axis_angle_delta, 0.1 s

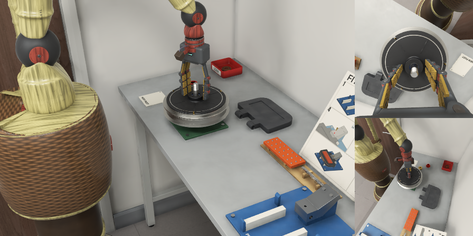R 519 42 131, 0 0 -100, -65 76 0, 70. Base. Camera 192 -1284 874, 16 83 -53, 97 -22 -5

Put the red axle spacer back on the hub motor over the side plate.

position: 0.0 0.1 1.5
base: 0.0 0.0 0.0
